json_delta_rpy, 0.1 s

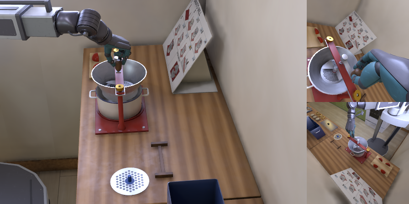R 649 -195 258, -1 5 -100, 91 41 1, 16, tips 15 32 122, 24 61 122, 6 66 123, -8 28 64, -17 31 57. Base. Camera 460 -1678 1142, 17 80 -58, 98 -21 0

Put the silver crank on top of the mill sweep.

{"arm": {"position": {"x": 0.3, "y": -0.4, "z": -1.4}, "rotation": {"roll": -0.3, "pitch": -0.4, "yaw": 0.0}, "grip": 0.01}}
